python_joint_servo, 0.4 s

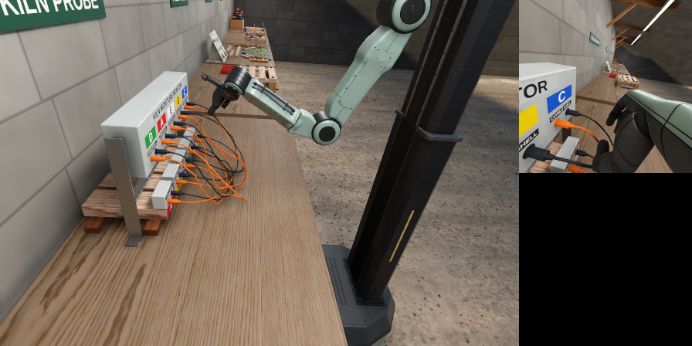R joints -3 18 105 -52 -94 89, 659 -151 227, 47 -23 -85, -11 -97 21, 18, tips 22 30 129, 23 82 130, 8 52 90, -13 48 80. Torso joints 749. Base. Camera 491 939 622, -3 -85 -53, -100 0 6
arm.servo_j([-0.047, 0.307, 1.827, -0.907, -1.636, 1.548])
arm.gripper.move(0.018)
arm.move_thumb(0.022, 0.030, 0.129)
arm.move_index(0.023, 0.082, 0.130)
arm.move_middle(0.008, 0.052, 0.090)
arm.move_ring(-0.013, 0.048, 0.080)
torso.move(0.749)
base.move(0.000, 0.000, 0.000)

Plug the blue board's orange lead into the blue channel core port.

arm.servo_j([-0.091, 0.108, 2.000, -0.928, -1.654, 1.590])
arm.gripper.move(0.024)
arm.move_thumb(0.022, 0.026, 0.129)
arm.move_index(0.022, 0.086, 0.130)
arm.move_ring(-0.013, 0.049, 0.079)
